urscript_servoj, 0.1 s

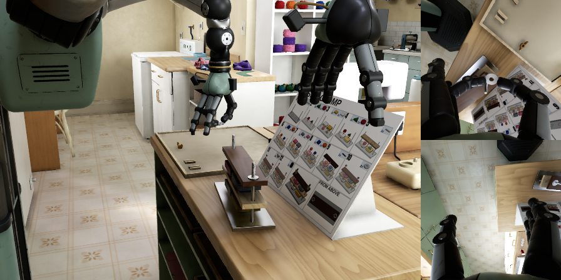R joints 150 56 -139 113 -83 29 45, 455 -371 343, 0 0 -100, 0 100 0, 126, tips 0 -75 145, 23 74 147, 0 74 147, -23 74 147. L joints 110 39 -115 119 -72 7 20, 455 182 177, 0 0 -100, 85 53 0, 18, tips 0 20 129, 23 -86 142, 0 -16 131, -23 -83 142. Torso joints 812. Base. Camera 96 -875 461, 29 91 -28, 95 -30 0
servoj([2.6158, 0.9696, -2.4233, 1.9730, -1.4485, 0.5054, 0.7933]) # right
rq_move(0) # right
set_thumb([0.000, -0.075, 0.145]) # right
set_index([0.023, 0.074, 0.147]) # right
set_middle([0.000, 0.074, 0.147]) # right
set_ring([-0.023, 0.074, 0.147]) # right
servoj([1.9117, 0.6844, -2.0065, 2.0848, -1.2535, 0.1196, 0.3555]) # left
rq_move(220) # left
set_thumb([0.000, 0.020, 0.129]) # left
set_index([0.023, -0.086, 0.142]) # left
set_middle([0.000, -0.016, 0.131]) # left
set_ring([-0.023, -0.083, 0.142]) # left
set_torso([0.812])
set_base([0.000, 0.000, 0.0000])

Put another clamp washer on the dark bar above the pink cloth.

servoj([2.6170, 0.9699, -2.4232, 1.9725, -1.4495, 0.5066, 0.7922]) # right
servoj([1.9675, 0.5751, -2.0222, 2.0281, -1.2198, 0.1937, 0.1171]) # left
rq_move(249) # left
set_thumb([0.000, 0.016, 0.128]) # left
set_index([0.023, -0.087, 0.141]) # left
set_middle([0.000, -0.011, 0.129]) # left
set_base([0.000, 0.000, -0.0003])
